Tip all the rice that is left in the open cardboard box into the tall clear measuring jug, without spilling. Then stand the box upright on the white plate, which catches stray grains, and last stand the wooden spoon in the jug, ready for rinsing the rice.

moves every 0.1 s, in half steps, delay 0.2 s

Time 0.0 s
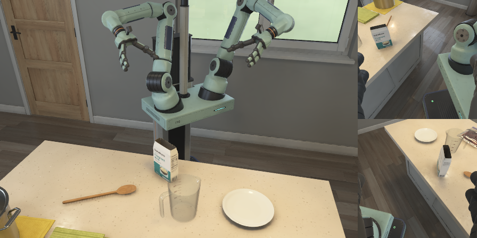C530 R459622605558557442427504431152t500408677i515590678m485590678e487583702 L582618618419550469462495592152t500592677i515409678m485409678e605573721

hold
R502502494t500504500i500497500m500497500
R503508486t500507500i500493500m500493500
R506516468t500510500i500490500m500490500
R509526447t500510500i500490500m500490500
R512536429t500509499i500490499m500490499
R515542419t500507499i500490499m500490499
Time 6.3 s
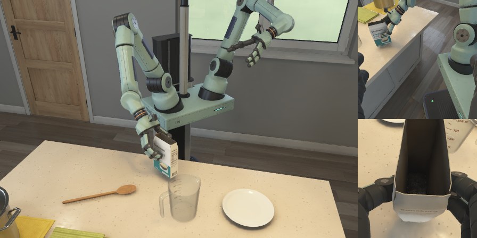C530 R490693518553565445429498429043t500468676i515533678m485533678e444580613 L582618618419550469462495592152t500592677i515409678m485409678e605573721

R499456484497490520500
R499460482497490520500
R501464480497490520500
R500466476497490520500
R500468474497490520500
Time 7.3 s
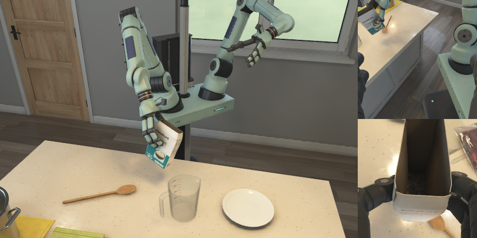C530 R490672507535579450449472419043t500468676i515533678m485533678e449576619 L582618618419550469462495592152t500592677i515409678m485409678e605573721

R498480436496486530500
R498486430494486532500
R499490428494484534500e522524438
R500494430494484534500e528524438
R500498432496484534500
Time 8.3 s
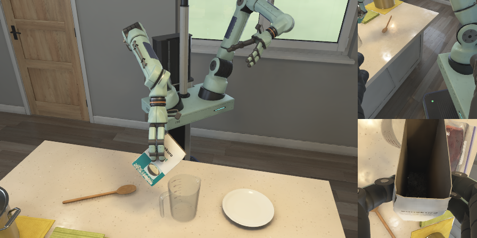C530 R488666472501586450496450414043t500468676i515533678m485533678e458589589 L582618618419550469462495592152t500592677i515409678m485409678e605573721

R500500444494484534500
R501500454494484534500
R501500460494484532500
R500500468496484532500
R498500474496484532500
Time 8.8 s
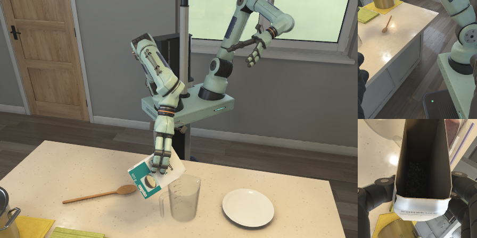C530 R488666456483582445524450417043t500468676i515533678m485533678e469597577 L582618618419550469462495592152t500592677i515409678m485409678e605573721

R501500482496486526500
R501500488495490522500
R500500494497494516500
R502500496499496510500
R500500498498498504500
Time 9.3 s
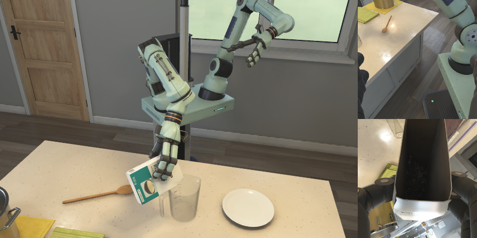C530 R488666450470574439547456423043t500468676i515533678m485533678e476601574 L582618618419550469462495592152t500592677i515409678m485409678e605573721

hold
hold
hold
hold
hold
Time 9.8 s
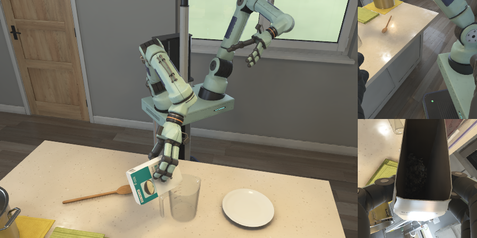C530 R488666449468572438551458425043t500468676i515533678m485533678e477601573 L582618618419550469462495592152t500592677i515409678m485409678e605573721

hold
hold
hold
hold
hold
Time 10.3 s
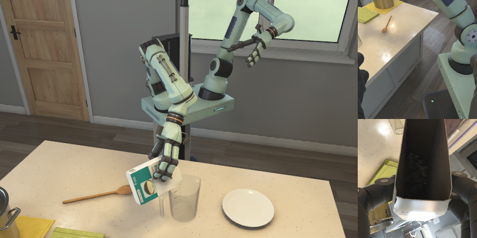C530 R488666449468572438550458425043t500468676i515533678m485533678e477601573 L582618618419550469462495592152t500592677i515409678m485409678e605573721

hold
hold
hold
R502498502498500502500
R504496504495498508500
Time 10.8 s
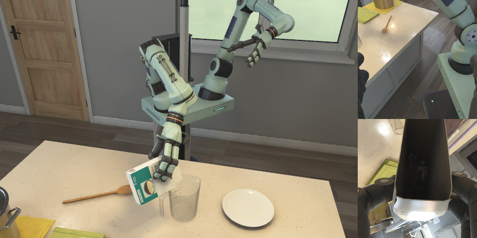C530 R488666449468572438550458425043t500468676i515533678m485533678e477601573 L582618618419550469462495592152t500592677i515409678m485409678e605573721

R508494507491498515500
R513492511487500521500
R517490513484500525500
R521492515482500525500
R521492515482502525500
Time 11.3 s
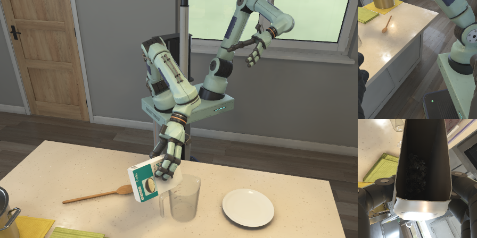C530 R489665450464566435554458427043t500468676i515533678m485533678e480599575 L582618618419550469462495592152t500592677i515409678m485409678e605573721

R519494513483502523500
R517496511485500521500
R515498511487500519500
R513498509489500517500
R513498509489500517500
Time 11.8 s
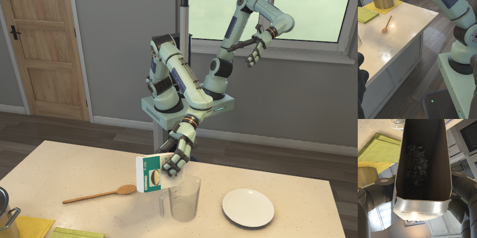C530 R493663453451546426563460434043t500468676i515533678m485533678e490597578 L582618618419550469462495592152t500592677i515409678m485409678e605573721

R513498509491500515500
R513498509491502515500e520508497
R511498509491502515500e520510497
R512500507491500513500
R512500507489500513500
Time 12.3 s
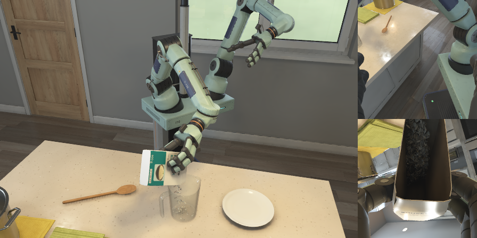C530 R497662456445529422569463438043t500468676i515533678m485533678e496598578 L582618618419550469462495592152t500592677i515409678m485409678e605573721

R513500509489500515500
R513502509491500515500
R513500509491500513500
R511500509491502515500
R513500509491500515500
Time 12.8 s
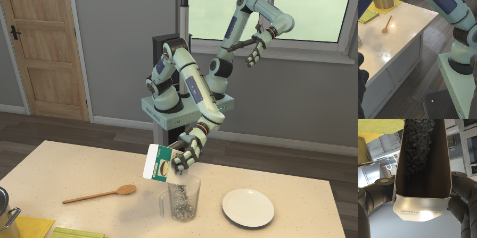C530 R500662458443515420574467441043t500468676i515533678m485533678e503601578 L582618618419550469462495592152t500592677i515409678m485409678e605573721

R512500507491500513500
R510500507493500510500
R506498506495500508500
hold
R502500500
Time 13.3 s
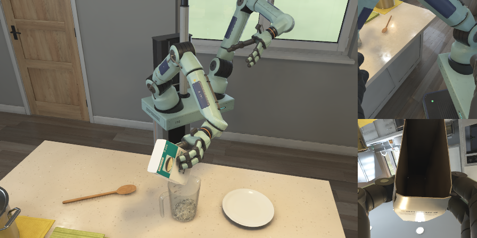C530 R503661460442502419577471444043t500468676i515533678m485533678e511604578 L582618618419550469462495592152t500592677i515409678m485409678e605573721

hold
hold
hold
hold
R500494500500502496500
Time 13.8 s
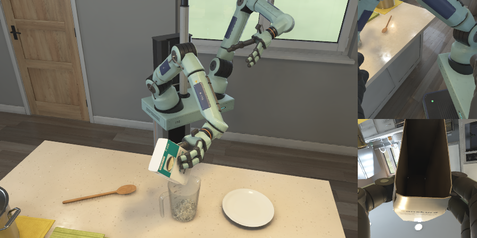C530 R504661461442500419578472444043t500468676i515533678m485533678e512605578 L582618618419550469462495592152t500592677i515409678m485409678e605573721

R502490500501502492500
R506488502505502484500
R510490501508502475500
R516490501512504469500
R520488501512504465500
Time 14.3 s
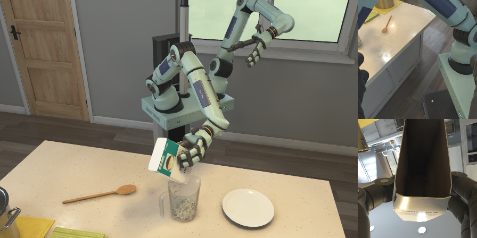C530 R504660461441503420576469443043t500468676i515533678m485533678e510603578 L582618618419550469462495592152t500592677i515409678m485409678e605573721

R524488500512504463500
R528490502512504463500
R534490502512504465500
R540492501514502465500
R544492503514502463500
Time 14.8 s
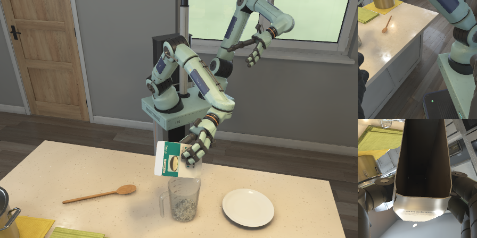C530 R510658461443532424560453436043t500468676i515533678m485533678e503599580 L582618618419550469462495592152t500592677i515409678m485409678e605573721

R546494503512504463500
R550496503512504463500
R554498503512504465500
R554496503512504465500
R556496504512504463500
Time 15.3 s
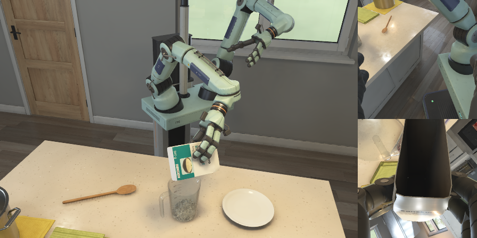C530 R523657462456557431540444428043t500468676i515533678m485533678e500599579 L582618618419550469462495592152t500592677i515409678m485409678e605573721

R554498503512504463500
R552502503512504463500
R554506503512502463500
R554508505512502465500
R554512505512504465500
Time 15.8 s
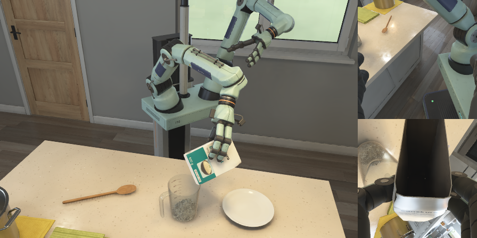C530 R538657463475576440518443420043t500468676i515533678m485533678e501603575 L582618618419550469462495592152t500592677i515409678m485409678e605573721

R552516505512504463500
R550520503512504463500
R550520503512504463500
R548524503512504463500e475520478
R542528501512504463500e467520478
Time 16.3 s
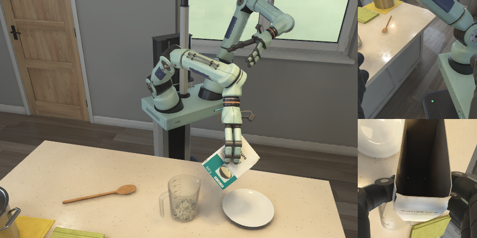C530 R553661465500587450497450413043t500468676i515533678m485533678e500608571 L582618618419550469462495592152t500592677i515409678m485409678e605573721

R536530500512504463500
R534530500512504463500
R530532502512502463500
R524538500512502463500
R518542499512504463500
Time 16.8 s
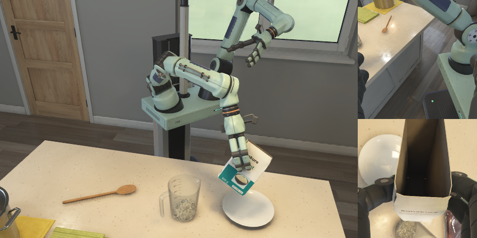C530 R565669465528587460479465409043t500468676i515533678m485533678e494614565 L582618618419550469462495592152t500592677i515409678m485409678e605573721

R514544499512504463500
R508544501512504463500
R504546502512504461500
R500554500512504463500
R498562500510504465500
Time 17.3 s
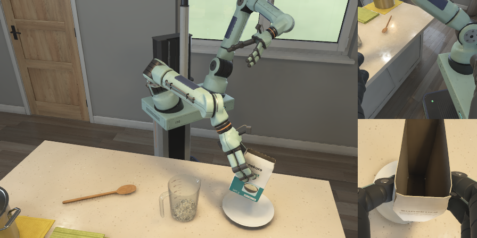C530 R571679466554578467466484407043t500468676i515533678m485533678e481621560 L582618618419550469462495592152t500592677i515409678m485409678e605573721

R498566500506502476500
R498566502503500488500
R500554502e485540487
R500540500
R498524500
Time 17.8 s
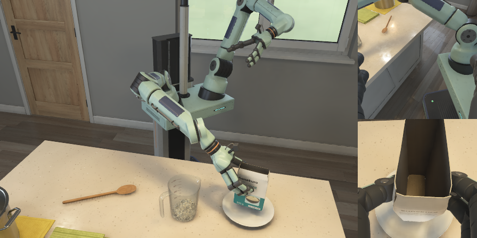C530 R571694466570565471462500408043t500468676i515533678m485533678e468634554 L582618618419550469462495592152t500592677i515409678m485409678e605573721

R500512502
hold
R500502502
hold
hold
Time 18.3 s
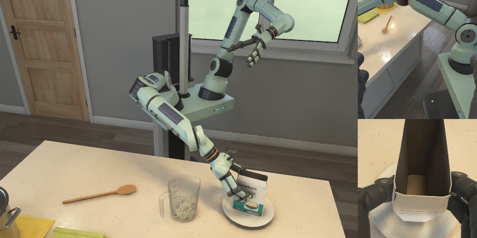C530 R571700466571565471462500408043t500468676i515533678m485533678e467638553 L582618618419550469462495592152t500592677i515409678m485409678e605573721

Rt500507499i500494500m500495500
Rt500495503i500509504m500506502
Rt500466506i500532505m500527505
Rt500448502i500541503m500548502
Rt500453497i500543497m500547498
Rt500472494i500528495m500531495
Rt500488496i500517495m500514496
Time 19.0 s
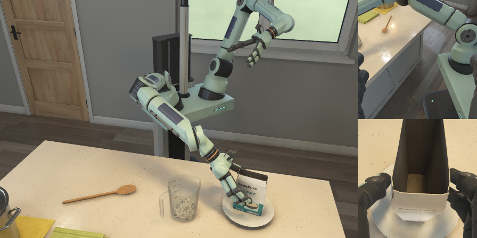C530 R571701466571565471462500408081t500447682i515553683m485550683e467638553 L582618618419550469462495592152t500592677i515409678m485409678e605573721

Rt500496498
Rt500498499i500503499
R498494500t500502500i500497500m500497500
R492486504t500506500i500493500m500494500
R481468509t500509500i500490500m500491500
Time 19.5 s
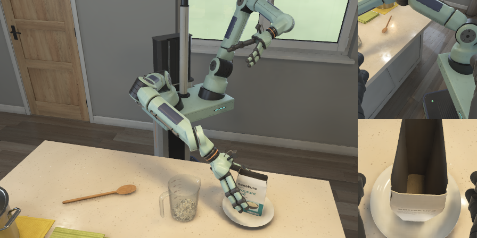C530 R571701466571565471462500408152t500409677i515590678m485590678e467638553 L582618618419550469462495592152t500592677i515409678m485409678e605573721

R467448514t500510499i500490499m500490499
R455430517t500509499i500490499m500490499
R447418521t500507500i500490500m500490500
R441414524t500506500i500490500m500490500
R439414524502496504500t500506500i500489500m500489500
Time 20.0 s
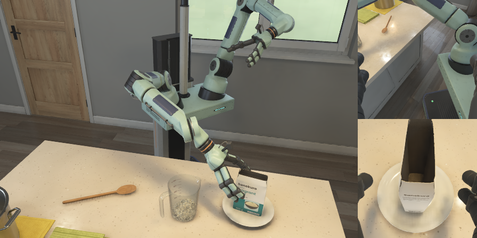C530 R565690468571565471462500408131t500422677i515576678m485576678e461630557 L582618618419550469462495592152t500592677i515409678m485409678e605573721

R431420522502492508500t500507500i500489500m500489500
R421430517501490512500t500508500i500489500m500489500e472464530
R411446514501488516500t500508500i500489500m500489500e474474526
R400466508501488518500t500508500i500489500m500489500
R394482505503486518500t500508500i500489498m500489498
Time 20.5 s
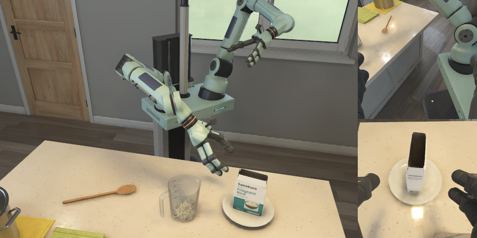C530 R549670474569567473465499406108t500431677i515561678m485561678e451616567 L582618618419550469462495592152t500592677i515409678m485409678e605573721

R392496501503486518500t500509500i500489492m500489493
R392504499501488516500t500509500i500489488m500489488
R392508499501488516500t500509500i500490485m500489485
R390508501503488518500t500509496i500490490m500490489
R392506501503486518500t500510490i500490494m500490494
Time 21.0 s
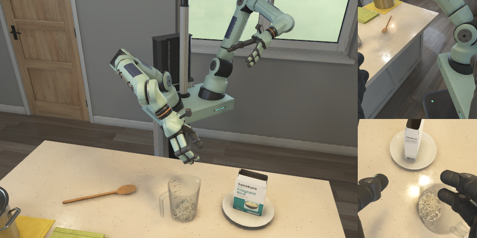C530 R519664476560578481477495403073t500445677i515541670m485541671e445612571 L582618618419550469462495592152t500592677i515409678m485409678e605573721

R394506499501486518500t500511486i500490498m500490498
R394508501501488518500t500510486i500494499m500494499e494516492
R392508501501488518500t500510491i500495500m500495500e495518488
R392508501503488518500t500508496i500496500m500496500e501520488
R394508501503488518500t500507499e505522484
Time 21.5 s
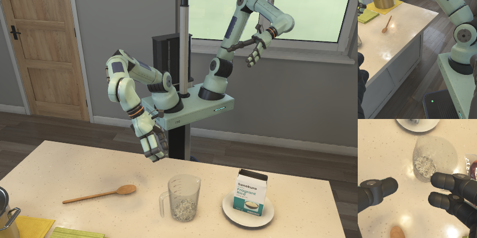C530 R490666476549586488489493401041t500463663i515526660m485526660e442614572 L582618618419550469462495592152t500592677i515409678m485409678e605573721

R394510503501488518500t500505500
R394510505501488520500t500506500
R392512507501488520500t500502500
R396518509501486518500t500504499i500497499m500497499
R397526513503486518500t500502500i500500501m500500501
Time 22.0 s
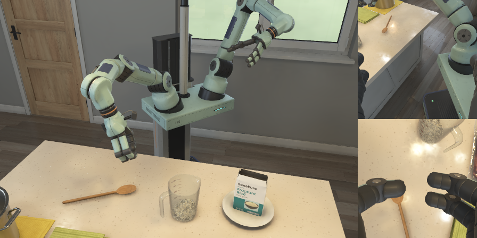C530 R461668477536593493501493400026t500473659i515522660m485522660e441619569 L582618618419550469462495592152t500592677i515409678m485409678e605573721

R399532514503488520500t500502500i500499500m500499500
R401540514501488520500i500501500m500501500
R405550512501488520500i500501500m500501500
R410558506501488518500
R422570499501488518500
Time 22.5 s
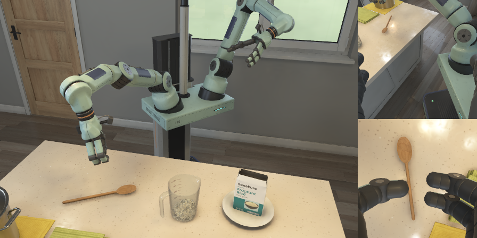C530 R433675480521598498514495401022t500477658i515521660m485521660e439626566 L582618618419550469462495592152t500592677i515409678m485409678e605573721

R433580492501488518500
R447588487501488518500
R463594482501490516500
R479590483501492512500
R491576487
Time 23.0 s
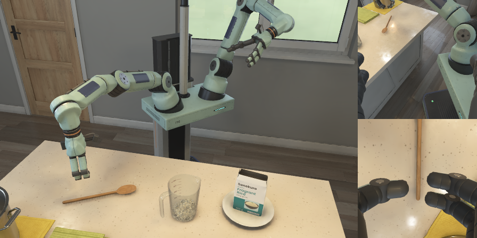C530 R413694479506600500525499403022t500477658i515522660m485522660e435636563 L582618618419550469462495592152t500592677i515409678m485409678e605573721

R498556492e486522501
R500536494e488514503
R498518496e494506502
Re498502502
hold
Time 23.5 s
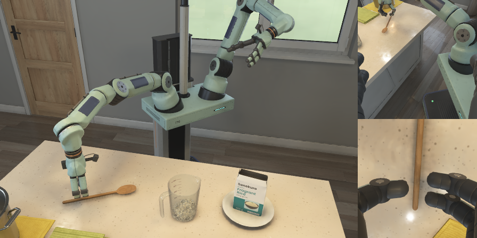C530 R409713477500600501529501404023t500477658i515522660m485522660e434644561 L582618618419550469462495592152t500592677i515409678m485409678e605573721

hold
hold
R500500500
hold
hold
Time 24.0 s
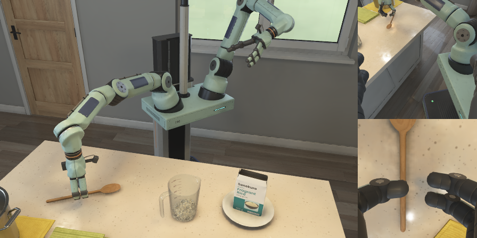C530 R409714476500600501529501404023t500477658i515522660m485522660e433644561 L582618618419550469462495592152t500592677i515409678m485409678e605573721

R494500502498500502500
R484500507496500504500
R467496510492500506500
R450496509491498511500
R444496508489498513500
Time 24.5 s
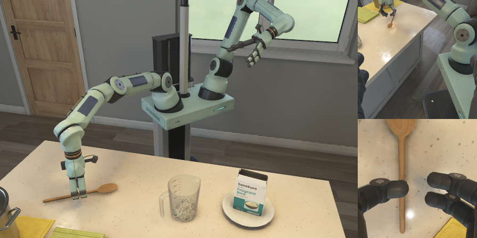C530 R407714477498600499529499404023t500477658i515522660m485522660e431642563 L582618618419550469462495592152t500592677i515409678m485409678e605573721

R452498507489498511500
R464496506492500506500
R476498504496500504500
R488500501
hold
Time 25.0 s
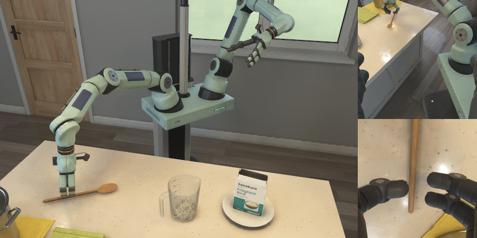C530 R395713479490599491530494405023t500477658i515522660m485522660e423634571 L582618618419550469462495592152t500592677i515409678m485409678e605573721

hold
R496510500
R492524501
R492540502
R492546502
R496538502
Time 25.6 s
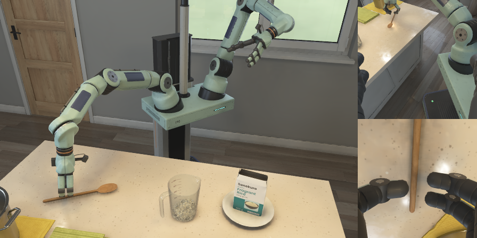C530 R394714479489599490530494405023t500477658i515522660m485522660e423635571 L582618618419550469462495592152t500592677i515409678m485409678e605573721

R498526500
hold
R500502500
hold
hold
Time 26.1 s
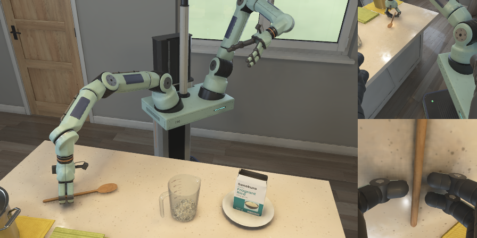C530 R392724479489599490530494405023t500477658i515522660m485522660e421639570 L582618618419550469462495592152t500592677i515409678m485409678e605573721

hold
R500502500
Rt500502500i500499500m500498500
R500502500t500505500i500495500m500495500
Rt500503499i500498499m500497499
Rt500500501i500499500m500499500
Rt500501500i500498500m500498500
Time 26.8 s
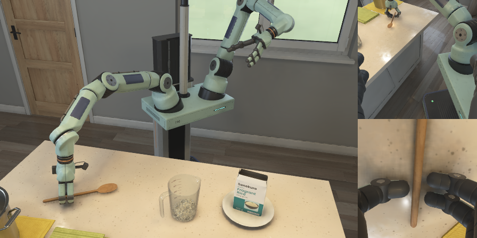C530 R392724479489599490530494405019t500479658i515521660m485520660e421639570 L582618618419550469462495592152t500592677i515409678m485409678e605573721

R500502500t500503498i500496499m500496499
R500504500t500501500i500500501m500499500
R500506500t500501500i500499500m500499500
R502506500t500504499i500497499m500497499
Rt500509496i500493497m500493497
R500504502t500513493i500489496m500489495
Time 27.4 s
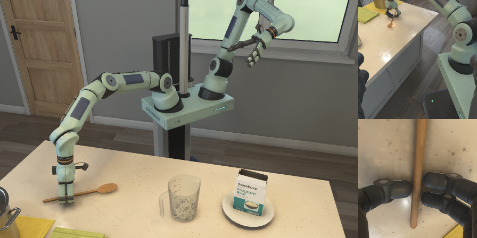C530 R392725479489599490530494405013t500481658i515517659m485516660e421639570 L582618618419550469462495592152t500592677i515409678m485409678e605573721

Ri500490496
Rt500511494i500490496m500490495
R500504500m500489495
Rt500512494i500490496
R500506500
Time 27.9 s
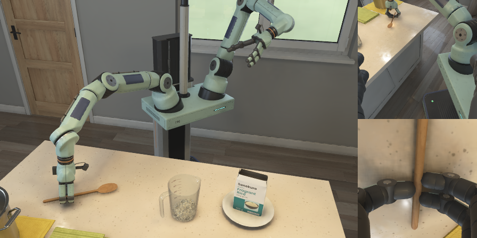C530 R392725479489599490530494405005t500486657i515514658m485513659e421639570 L582618618419550469462495592152t500592677i515409678m485409678e605573721

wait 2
R500496500
R500488500
R500468500t500510494
R502448502t500507496i500493497m500492496
R508428501
